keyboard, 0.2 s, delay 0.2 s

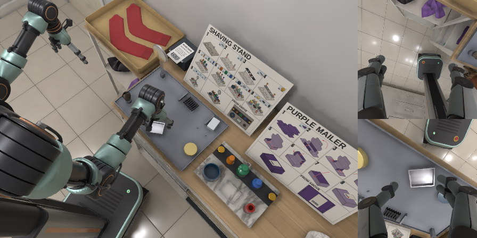R -95 958 412, 0 100 0, -97 0 23, 80, tips 0 -49 145, 12 48 147, -12 48 147. L -470 844 692, 0 100 0, 88 0 -47, 126, tips 0 75 145, 12 -74 147, -12 -74 147. Base. Camera 1032, 0 91 41, 100 0 0

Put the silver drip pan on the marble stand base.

-
